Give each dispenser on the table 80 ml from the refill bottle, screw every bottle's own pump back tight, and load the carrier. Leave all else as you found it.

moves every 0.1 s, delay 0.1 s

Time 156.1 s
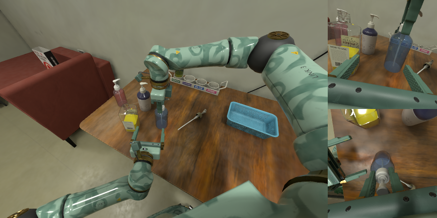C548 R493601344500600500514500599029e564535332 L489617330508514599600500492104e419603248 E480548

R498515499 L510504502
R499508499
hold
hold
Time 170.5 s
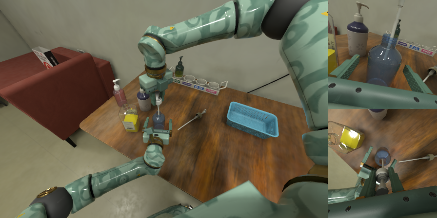C548 R492581344500600499580501560029e561507326 L494621345509514599600500491104e426600257 E480548

R500472500 L491494465
R499482499 L484494467500500500500
R499491500 L472494477
L461495488500499500500
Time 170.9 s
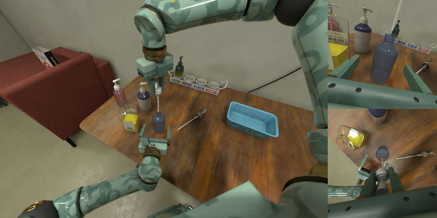C548 R492571344500600499580501560029e561503324 L489619332509515599600500491104e416602248 E480548

L453495497
L451496501e459481490
L452496502
L456496502
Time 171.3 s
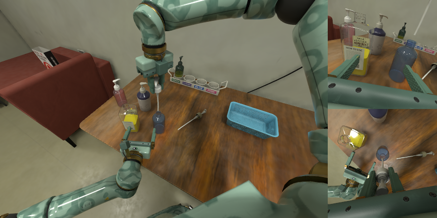C548 R492570344500600499580501560029e561503324 L470617330508515599600500492104e400595243 E480548

L467497502
L479498501
L490499500
hold
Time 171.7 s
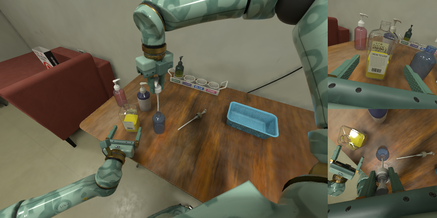C548 R492570344500600499580501560029e561503324 L458617331508514599600500492104e393591240 E480548

hold
hold
hold
hold
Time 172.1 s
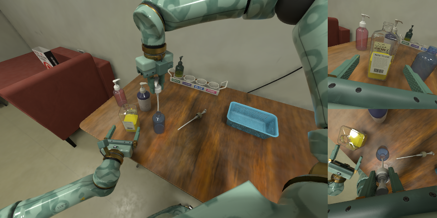C548 R492570344500600499580501560029e561503324 L457616331508514599600500492104e393591240 E480548

hold
hold
hold
L501500505500498500500
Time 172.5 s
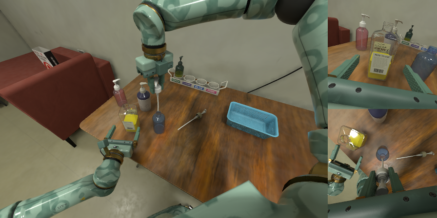C548 R492570344500600499580501560029e561503324 L457616331508514599600500492104e393591240 E480548

L501501512500496500500
L501503522500495501500
L501504530500495501488
L501504534500496500500
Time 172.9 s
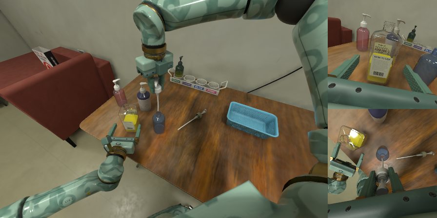C548 R492570344500600499580501560029e561503324 L458618338503514599600501497104e399593245 E480548

L500504533
L500503526500499500500e511496519
L500502517
L500500508
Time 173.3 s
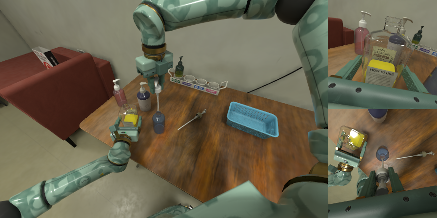C548 R492570344500600499580501560029e561503324 L458619350499514599600500501092e404592252 E480548

hold
hold
hold
L500500500500500500474
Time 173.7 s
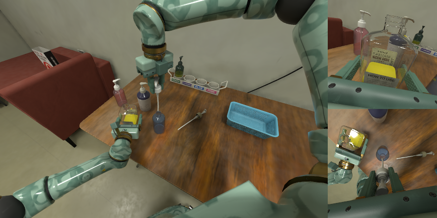C548 R492570344500600499580501560029e561503324 L458619351500514599600500500092e404592253 E480548

hold
hold
hold
hold
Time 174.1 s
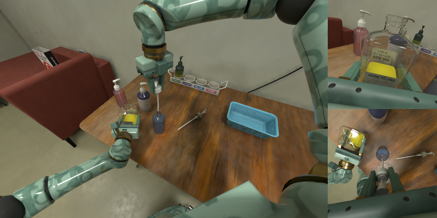C548 R492570344500600499580501560029e561503324 L458619351500514599600500500073e404592253 E480548

hold
R509500498500501500500 L500497500500500501500
R520500497500503500500 L501494500500500502500
R536499496501505500500e534495493 L506490499501502506500
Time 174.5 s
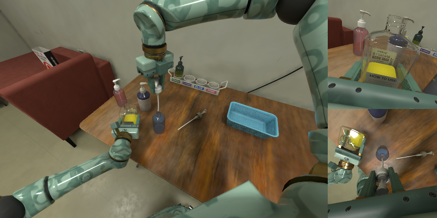C548 R494570343500600499580501560029e562503324 L458619351500514599600500500071e404592253 E480548

R549498495501507500500 L511487498501505509500
R555498494500508500500 L513489498501505515500
R554499494499507499500 L513492498501505520500
R542500495500505499500 L510495499502503524500
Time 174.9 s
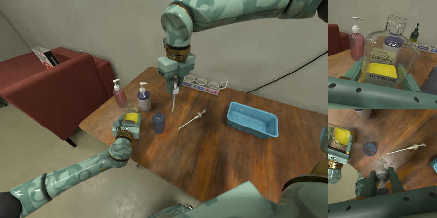C548 R514570342499600500586501551029e585503318 L462615351503514599598517494072e403589256 E480548

R528500496500504499500 L505495499502502526500
R514499498 L504495499502500527500
R505499499 L505492499503500528500
L507492499503500528500e506492513
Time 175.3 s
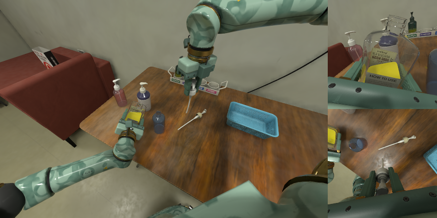C548 R525570341500600500588500547029e592504315 L464614351501512599585553493072e405587260 E480548

L509490499502500528500e507491514
L510488499502499528500e509492514
L512487498503500528500
L510486499503500527500
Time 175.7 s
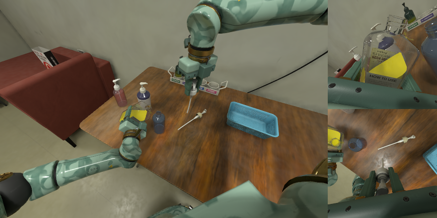C548 R525570341500600500588500547029e592504315 L468610350496508600556582496072e409583266 E480548

L509487499502500525500
L505489499502500519500
L503493499501500512500
L501495499501500506500
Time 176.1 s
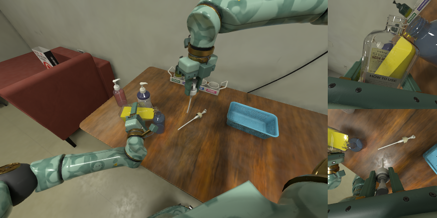C548 R525570341500600500588500547029e592504315 L471606350495503600527596498072e410581269 E480548

hold
hold
hold
hold
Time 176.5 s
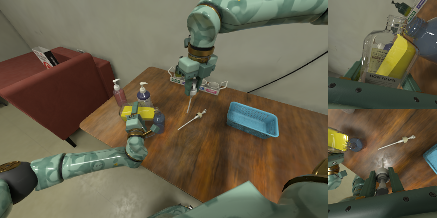C548 R525570341500600500588500547029e592504315 L471605350495503600524597499072e410580269 E480548

hold
hold
hold
hold
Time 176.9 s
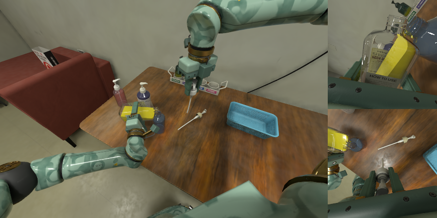C548 R525570341500600500588500547029e592504315 L471605350495503600524597499072e410580269 E480548

L500496500500500504500
L500492500500500508500
L500487500501499513500
L500484499502499517500
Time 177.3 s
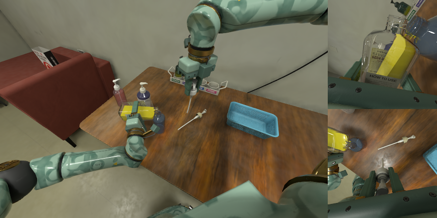C548 R525570341500600500588500547029e592504315 L471604350495503600519598498072e410579270 E480548

L501486499502500515500
L502489499501500511500
L501493500501500506500
hold
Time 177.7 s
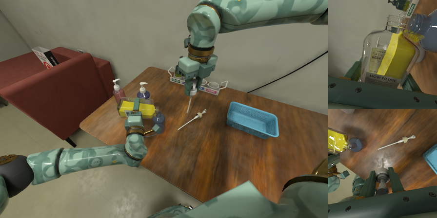C548 R525570341500600500588500547029e592504315 L471599350494500600499600500072e410576272 E480548

hold
hold
hold
hold
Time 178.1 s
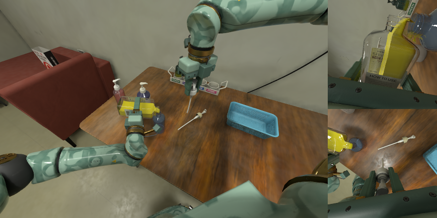C548 R525570341500600500588500547029e592504315 L471598350494499600497600501072e410576272 E480548

hold
hold
hold
hold
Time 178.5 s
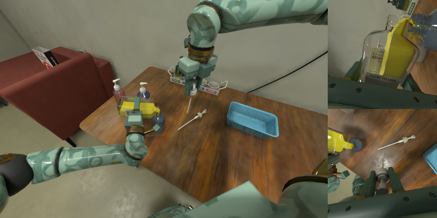C548 R525570341500600500588500547029e592504315 L471598350494499600497600501072e410576272 E480548

hold
hold
hold
hold
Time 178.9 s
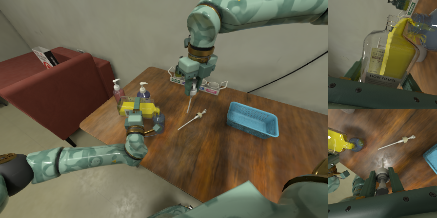C548 R525570341500600500588500547029e592504315 L471598350494499600497600501072e410576272 E480548

hold
hold
hold
hold
